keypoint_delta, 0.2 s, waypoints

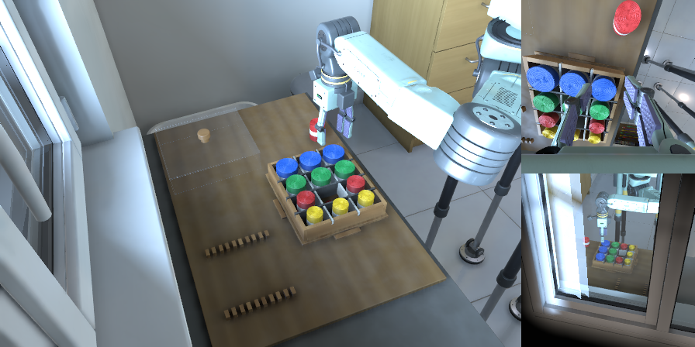R 125 669 801, 0 100 0, 87 0 50, 54. Base. Camera 781, -5 70 71, 100 7 0

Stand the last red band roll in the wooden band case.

R488500543497500504500500499 B500500500
